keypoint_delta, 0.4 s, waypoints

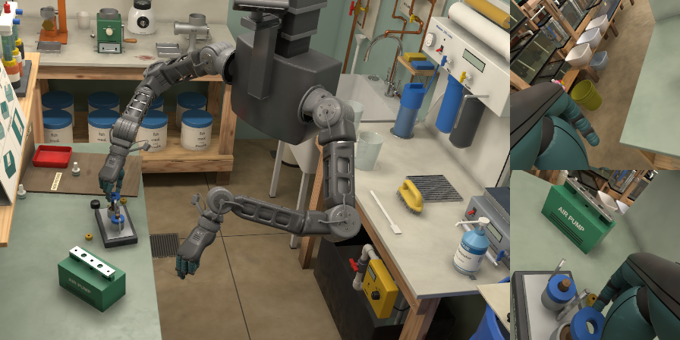R -337 1218 1642, 0 100 1, -34 1 -94, 23, tips 15 21 124, 14 73 125, 6 43 67, -10 41 59. L -51 1154 1233, 0 100 -1, 54 1 84, 16, tips 15 -25 124, 15 -69 126, 7 -43 74, -10 -40 66. Base. Camera 1342, 6 54 84, 99 -12 0

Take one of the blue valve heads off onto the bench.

R469495492495499486505499514t501514497i502486497m500500496r500501498 L500500500498500496503500504t500500500i500500500m499500500r500500500 B500500500
